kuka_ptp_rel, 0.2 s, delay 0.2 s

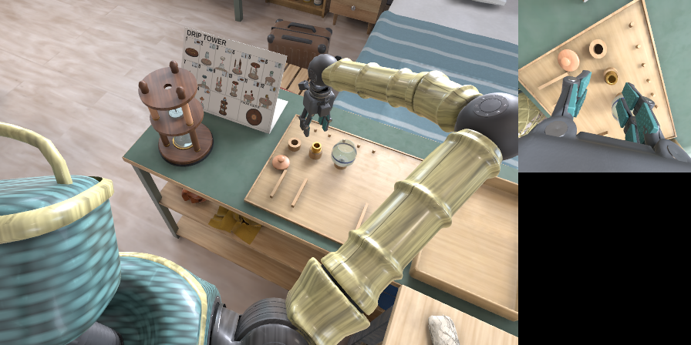R joints 121 48 41 98 109 65 15, 768 -356 175, -1 1 -100, 37 -93 -1, 55. Torso joints 687. Camera 0 -215 1065, 54 3 -84, 3 -100 -2

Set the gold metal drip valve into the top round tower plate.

PTP_REL {A1 -1.61, A2 -0.15, A3 -0.42, A4 -0.45, A5 -0.74, A6 -1.64, A7 -0.03}
